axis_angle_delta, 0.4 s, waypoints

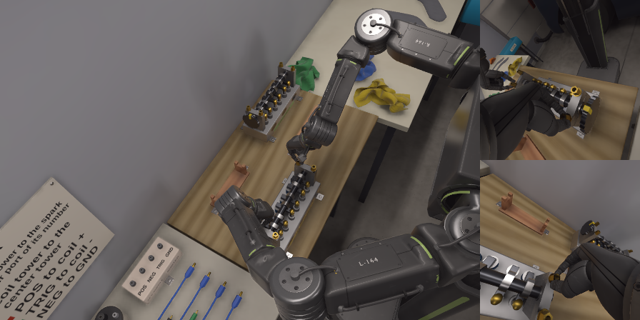R 474 -29 157, -19 7 -98, 92 -32 -21, 2, tips 12 28 104, 13 48 105, 5 37 54, -8 35 47, -18 34 43. L 490 225 157, 11 17 -98, 53 82 21, 2, tips 13 -28 105, 14 -48 105, 6 -38 53, -9 -35 47, -18 -34 43. Base. Camera 275 560 1108, 33 -45 -83, -88 -46 -10

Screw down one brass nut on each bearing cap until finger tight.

right position: -0.2 -0.1 -0.1; rotation: 0.00 0.00 -1.00 44.6; gripper: 0.0; thumb: 0.4 2.5 -1.1; index: 0.5 -2.3 -1.1; middle: 0.0 0.1 -0.1; ring: -0.1 0.1 -0.1; little: 0.0 0.1 -0.1
left position: -0.1 0.0 0.0; rotation: 0.01 0.01 -1.00 37.2; gripper: 0.0; thumb: 0.3 -2.7 -1.3; index: 0.5 2.5 -1.3; middle: 0.0 0.0 0.0; ring: 0.0 0.0 0.0; little: 0.0 0.0 0.0
base: 0.0 0.0 0.0
